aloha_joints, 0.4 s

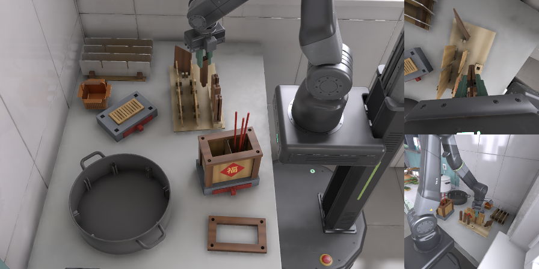R joints 11 25 110 0 45 50, 396 -134 946, 0 0 -100, -88 -48 0, 17. Torso joints 469. Camera 393 872 1893, 0 -61 -79, -100 -2 1
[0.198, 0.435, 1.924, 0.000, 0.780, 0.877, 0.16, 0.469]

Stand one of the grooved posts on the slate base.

[0.163, 0.290, 1.781, 0.001, 1.066, 0.711, 0.00, 0.469]
